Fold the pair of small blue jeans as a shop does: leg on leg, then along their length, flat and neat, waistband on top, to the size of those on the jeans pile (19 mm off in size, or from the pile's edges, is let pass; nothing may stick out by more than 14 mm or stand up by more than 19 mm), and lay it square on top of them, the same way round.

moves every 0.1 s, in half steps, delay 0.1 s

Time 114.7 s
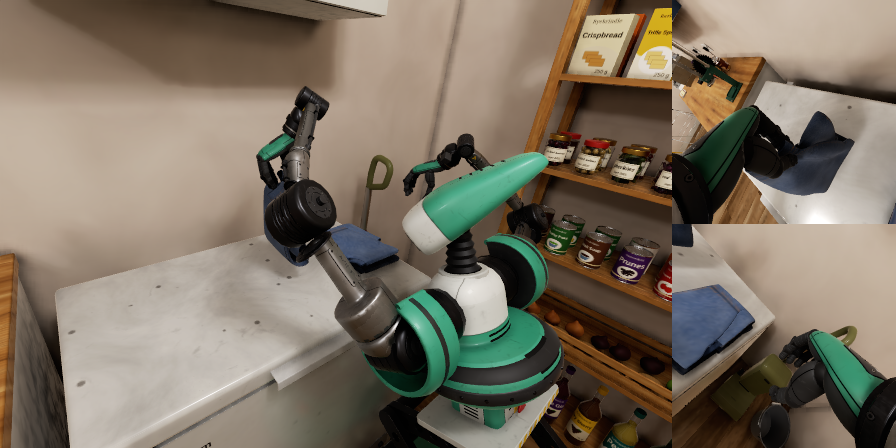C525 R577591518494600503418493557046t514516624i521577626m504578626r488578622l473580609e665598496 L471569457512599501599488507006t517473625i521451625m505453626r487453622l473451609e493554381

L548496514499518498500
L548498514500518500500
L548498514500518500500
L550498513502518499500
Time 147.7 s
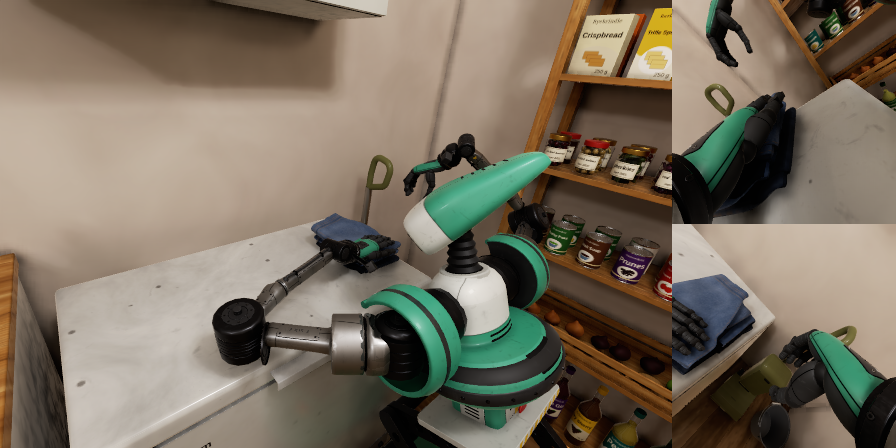C525 R577591518494600504418493557046t514516624i521577626m504578626r488578622l473580609e665598496 L542638474529589535442546432030t556396574i526355595m504346601r482354596l460376584e467614372

Li501503503
Li501502502l500502502
Ll500502502
Lr500501501
Lt499499500
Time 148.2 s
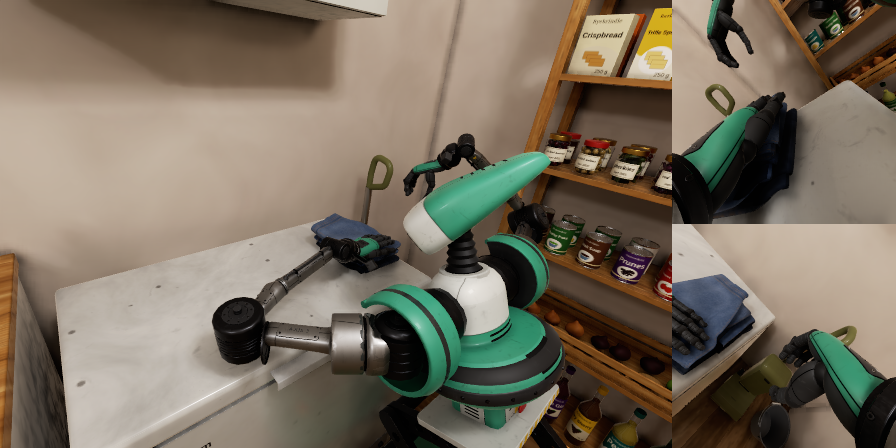C525 R577591518494600504418493557046t514516624i521577626m504578626r488578622l473580609e665598496 L542637474529589535442545432030t556396575i527357597m504347602r482355598l460377585e467614372

L498506501
L498512501t500500499
L500516500
L499516498t499500500
L499516498
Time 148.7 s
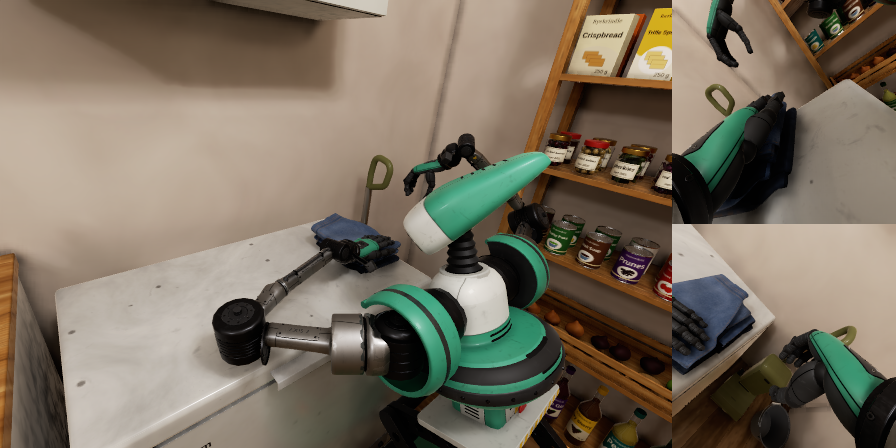C525 R577591518494600504418493557046t514516624i521577626m504578626r488578622l473580609e665598496 L542638474529589536442546433030t556396574i527356596m504347602r482355597l460377584e467614372

L498516501i501503503
L498518501
L498520501i501504504
Li501504505
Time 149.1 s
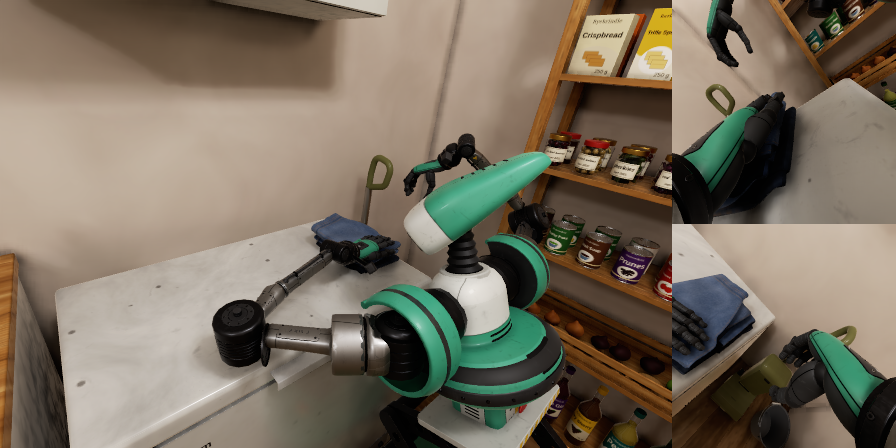C525 R577591518494600504418493557046t514516624i521577626m504578626r488578622l473580609e665598496 L542639474529589536442546433030t555396574i527355595m504346601r482354597l460376584e467615372

L498520501m501501501r500502502l500503504
Lt499500501i501505506m501501502l500504504
L498520501l500504505
L498522501i501506506l500504505
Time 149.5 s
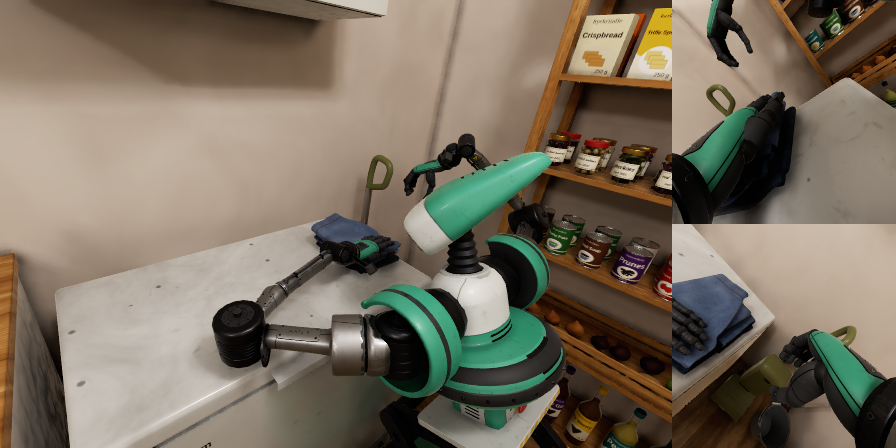C525 R577591518494600504418493557046t514516624i521577626m504578626r488578622l473580609e665598496 L542639474529588537442547433031t556396574i527355595m504346601r482354596l460376584e467615371

Li501506507r501503503l500504505
Lm500502502l500505505
Li501506507l500504504
Lm500502502l500505504
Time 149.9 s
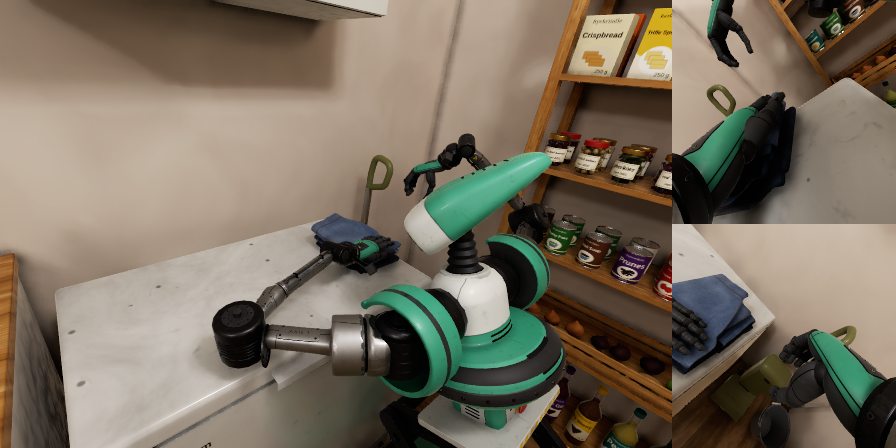C525 R577591518494600504418493557046t514516624i521577626m504578626r488578622l473580609e665598496 L542639474529588537442547433031t556396574i527355596m504346602r482355597l460377584e467615371

L498522501492502501500i501507507
Ll500505505
L497524499t498499500i501507507
Lm501502502
Lt497499500i501507508
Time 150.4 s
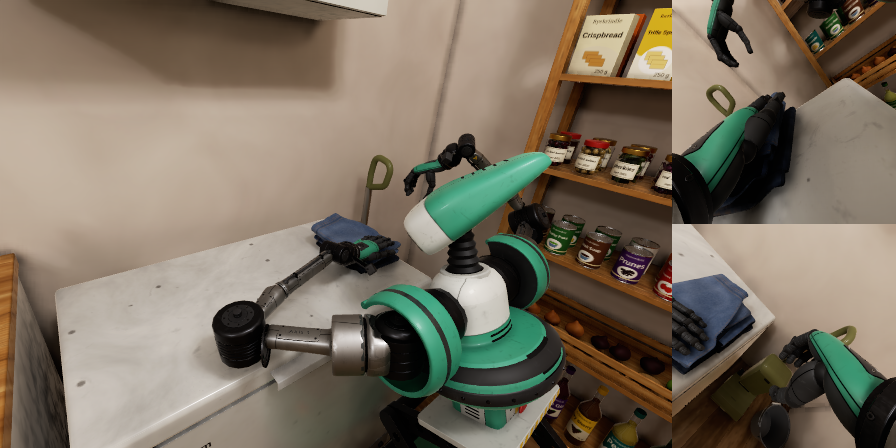C525 R578591518494600504418493557046t514516624i521577626m504578626r488578622l473580609e665598496 L542639474529588537442547433030t556396574i526356596m504347602r482355597l460377584e467615371

Ll500505506
Lr501502503
Li502508508
hold
L498518501t498500500i502508508
L498506501t497500500
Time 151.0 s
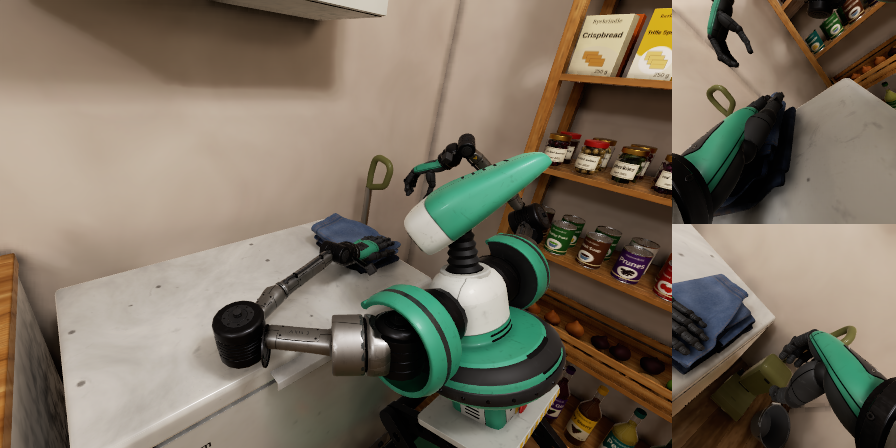C525 R577591518494600504418493557046t514516624i521577626m504578626r488578622l473580609e665598496 L542638474529588537442547433029t554396574i526356596m505347602r482355598l460377585e467615371

L498490501490502502500i502508508
L498474501t497499501
L500458500492502501500t499500501
L500448500494502500500t501500500i500503503m499499499r499499499
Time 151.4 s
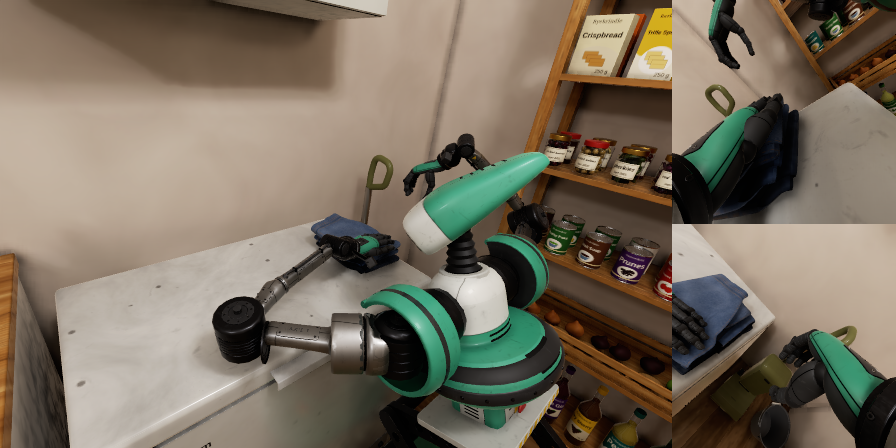C525 R577591518494600503418493557046t514516624i521577626m504578626r488578622l473580609e665598496 L542633474529590533441544432025t551395575i528363603m505348604r483357600l460381589e467613373

L504442499496502501500t503500500i499498499r499498498l499499499
L507440495496500501500i499494494l500496496e502464512
L509438495497498503500t503501500i499494494m500499499l500496496
L512440493497498503500i499496495l500497497
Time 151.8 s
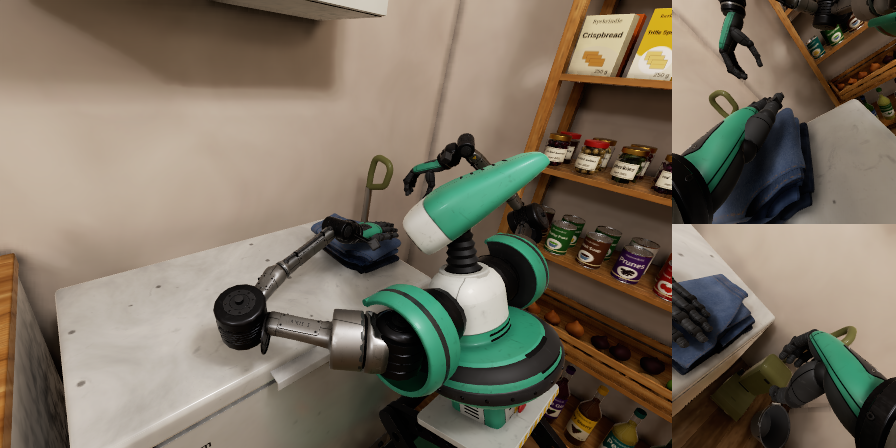C525 R577591518494600504418493557046t514516624i521577626m504578626r488578622l473580609e665598496 L543621473528591530441541431028t554396575i527359599m504347602r482355598l460378587e467606376

L516446492
L516448492496500501500
L516454492496498501500l500499498
L516460492
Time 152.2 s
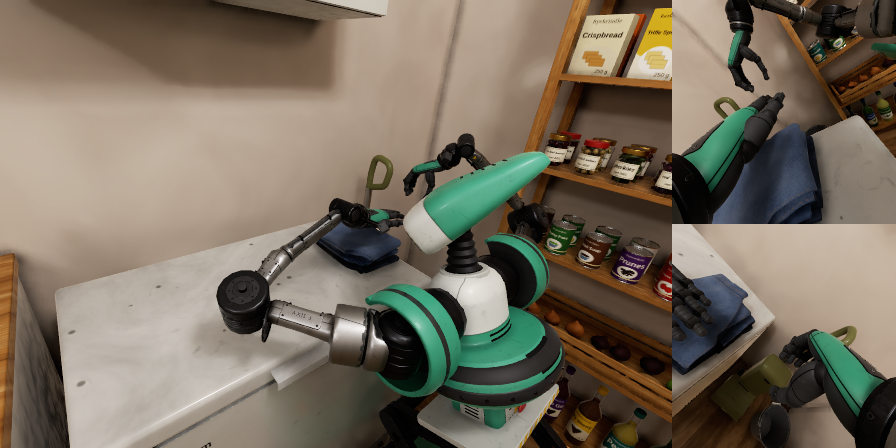C525 R577591518494600504418493557046t514516624i521577626m504578626r488578622l473580609e665598496 L546610471526592528441539429030t555396574i527357597m504346602r482355598l460377585e468600379

L512470493499498503500
Ll500499499
L502496499500500500500
Ll500498498
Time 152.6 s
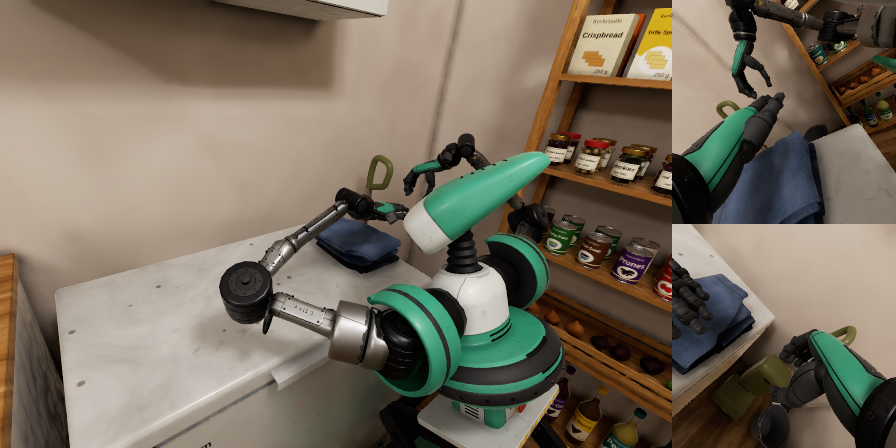C525 R577591518494600504418493557046t514516624i521577626m504578626r488578622l473580609e665598496 L547606470525593528441538429030t556396574i527357597m504346602r482355598l460377586e469598380

Ll500498498
Lt501500500i500501501
Lt516514508i499507508m500505504r500501501
Lt522541526i497520518m500518514r501506507l501502503
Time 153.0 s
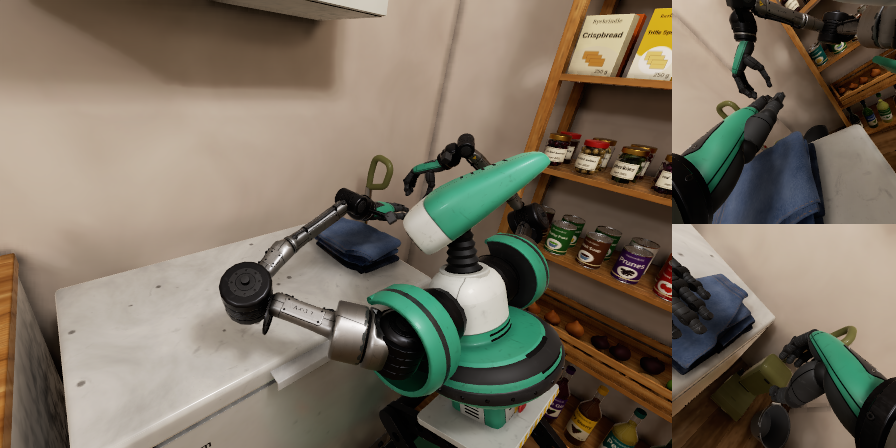C525 R577591518494600504418493557046t514516624i521577626m504578626r488578622l473580609e665598496 L547606471526592528441538429031t559399576i526358599m504348603r482355598l460376584e469598380

Lt506571542i495528522m500534520r503522517l504505506
Lt466589543i496528518m500531516r504527519l508512513
Lt445578526m500529510r504526514l510517515
Lt454548508i499510505r503519508
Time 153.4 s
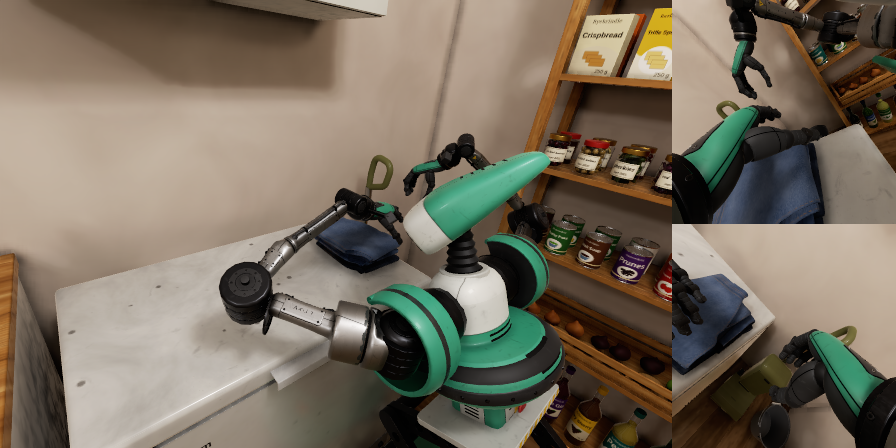C525 R577591518494600504418493557046t514516624i521577626m504578626r488578622l473580609e665598496 L547606471526592528441538429086t545488626i522390622m504384624r486382618l468387596e469598380

Lt476524497r501511504
Lt488509497l501503502
Lt492504499l501501501
L501502497
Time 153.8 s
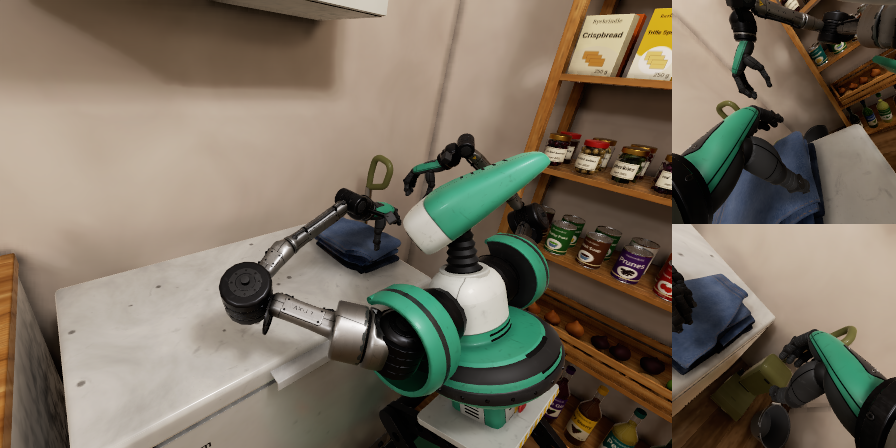C525 R577591518494600504418493557046t514516624i521577626m504578626r488578622l473580609e665598496 L547606471526592528441538429096t517512623i521394624m504393626r487393622l471395602e469598380

L506506493502500499500e499496492
L509510490
L513512489504502499500
L513514489
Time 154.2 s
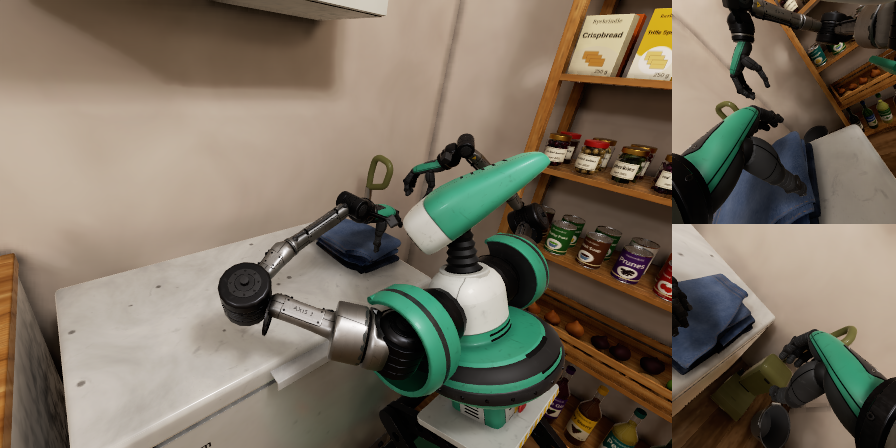C525 R577591518494600503418493557046t514516624i521577626m504578626r488578622l473580609e665598496 L549608469526592530441539430096t515512623i521394624m504393626r487393622l472395602e468598378

L512518491502502499500
L511520494503502501500
L507524497
L506524498
